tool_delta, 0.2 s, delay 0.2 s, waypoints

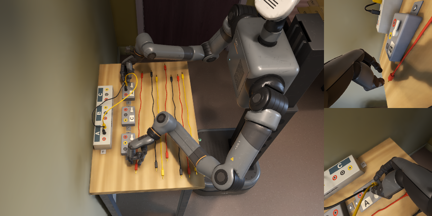R -166 1123 897, -11 71 -70, -60 51 61, 7, tips 17 30 124, 25 62 125, 6 44 75, -13 40 67. L -97 1139 457, -11 71 -69, 98 21 6, 6, tips 17 -30 124, 25 -62 125, 6 -44 75, -13 -40 67. Base. Camera 1187, 1 84 54, 100 -1 0

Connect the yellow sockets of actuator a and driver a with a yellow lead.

R500500503489503488499t499499500i500500500m500500500r500500500 L499500500500500498501t499501500i500499501m500501500r500500500 B500500500
